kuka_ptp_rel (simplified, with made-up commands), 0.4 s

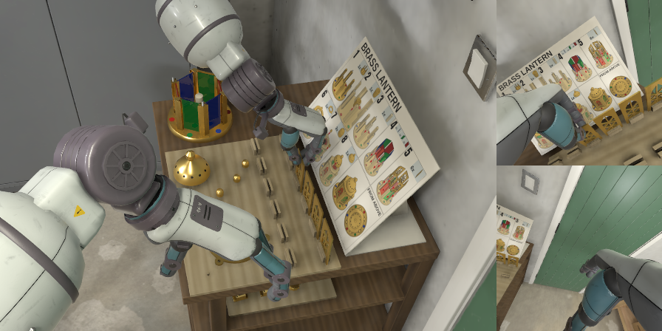R joints 79 97 -54 132 67 -81 64, 492 -488 428, 0 -1 -100, 90 -44 0, 119, tips 21 -14 152, 30 130 154, 6 130 155. L joints 100 16 -113 83 46 -53 85, 804 -76 114, 4 -1 -100, -99 10 -4, 0, tips 21 -47 152, 30 -64 154, 6 -66 154. Torso joints 542. Base. Camera 382 -878 1109, 22 62 -75, 95 -32 2

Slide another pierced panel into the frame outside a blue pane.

R: PTP_REL {A1 -0.08, A2 -0.05, A3 -0.08, A4 -0.05, A5 -0.06, A6 0.04, A7 0.00}
L: PTP_REL {A1 3.44, A2 1.01, A3 0.99, A4 2.42, A5 3.52, A6 -1.82, A7 -1.73}
